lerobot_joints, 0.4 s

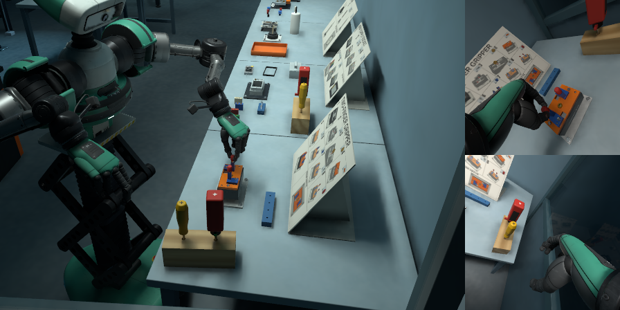R joints 137 101 -110 127 -99 80 -153, 398 -376 275, 0 0 -100, 100 1 0, 65, tips 15 6 124, 23 87 126, 6 87 125, -10 40 66, -21 39 59. L joints 78 48 -81 118 47 -69 60, 489 78 127, 2 -4 -100, -97 24 -2, 1, tips 14 -34 124, 17 -56 126, 7 -44 65, -10 -41 58, -21 -40 52. Torso joints 298. Base. Camera 975 -943 883, -36 75 -55, 90 43 0
{"right_j1.pos": 137.1, "right_j2.pos": 100.9, "right_j3.pos": -110.0, "right_j4.pos": 127.1, "right_j5.pos": -99.2, "right_j6.pos": 79.6, "right_j7.pos": -153.3, "right_grip.pos": 68, "right_thumb_x.pos": 15.0, "right_thumb_y.pos": 6.4, "right_thumb_z.pos": 124.2, "right_index_x.pos": 23.4, "right_index_y.pos": 87.0, "right_index_z.pos": 125.8, "right_middle_x.pos": 6.3, "right_middle_y.pos": 86.8, "right_middle_z.pos": 125.2, "right_ring_x.pos": -10.2, "right_ring_y.pos": 40.3, "right_ring_z.pos": 65.9, "right_little_x.pos": -21.5, "right_little_y.pos": 38.8, "right_little_z.pos": 59.2, "left_j1.pos": 77.7, "left_j2.pos": 48.1, "left_j3.pos": -80.9, "left_j4.pos": 117.5, "left_j5.pos": 47.3, "left_j6.pos": -69.3, "left_j7.pos": 60.5, "left_grip.pos": 1, "left_thumb_x.pos": 13.8, "left_thumb_y.pos": -33.9, "left_thumb_z.pos": 123.8, "left_index_x.pos": 16.7, "left_index_y.pos": -55.8, "left_index_z.pos": 125.7, "left_middle_x.pos": 6.6, "left_middle_y.pos": -44.0, "left_middle_z.pos": 64.8, "left_ring_x.pos": -9.7, "left_ring_y.pos": -40.7, "left_ring_z.pos": 57.9, "left_little_x.pos": -21.3, "left_little_y.pos": -40.1, "left_little_z.pos": 52.5, "t1.pos": 297.8, "forward.pos": 0.0, "left.pos": 0.0, "turn_left.pos": 0.0}

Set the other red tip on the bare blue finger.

{"right_j1.pos": 137.1, "right_j2.pos": 100.8, "right_j3.pos": -110.1, "right_j4.pos": 127.0, "right_j5.pos": -99.2, "right_j6.pos": 79.5, "right_j7.pos": -153.2, "right_grip.pos": 68, "right_thumb_x.pos": 14.3, "right_thumb_y.pos": 5.6, "right_thumb_z.pos": 124.7, "right_index_x.pos": 23.4, "right_index_y.pos": 86.9, "right_index_z.pos": 125.9, "right_middle_x.pos": 6.0, "right_middle_y.pos": 87.5, "right_middle_z.pos": 125.2, "right_ring_x.pos": -10.2, "right_ring_y.pos": 40.3, "right_ring_z.pos": 66.1, "right_little_x.pos": -21.2, "right_little_y.pos": 38.8, "right_little_z.pos": 59.2, "left_j1.pos": 76.8, "left_j2.pos": 48.2, "left_j3.pos": -81.4, "left_j4.pos": 117.0, "left_j5.pos": 46.5, "left_j6.pos": -68.4, "left_j7.pos": 60.4, "left_grip.pos": 0, "left_thumb_x.pos": 19.5, "left_thumb_y.pos": -63.7, "left_thumb_z.pos": 110.9, "left_index_x.pos": 21.9, "left_index_y.pos": -25.3, "left_index_z.pos": 109.8, "left_middle_x.pos": 6.6, "left_middle_y.pos": -45.0, "left_middle_z.pos": 62.7, "left_ring_x.pos": -10.5, "left_ring_y.pos": -41.6, "left_ring_z.pos": 56.8, "left_little_x.pos": -21.0, "left_little_y.pos": -41.3, "left_little_z.pos": 51.4, "t1.pos": 297.6, "forward.pos": -0.1, "left.pos": 0.0, "turn_left.pos": 0.0}
